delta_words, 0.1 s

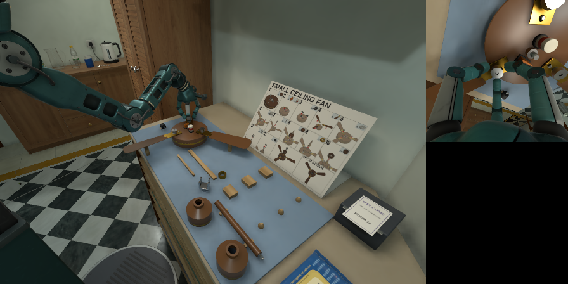R -128 476 882, 0 100 0, -82 0 -57, 32, tips 0 -24 152, 21 12 152, -21 12 152. Base. Camera 566, -1 58 81, 100 2 0

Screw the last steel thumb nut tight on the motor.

R right 0 close 1t500501500i500500499m500499500 B500500500
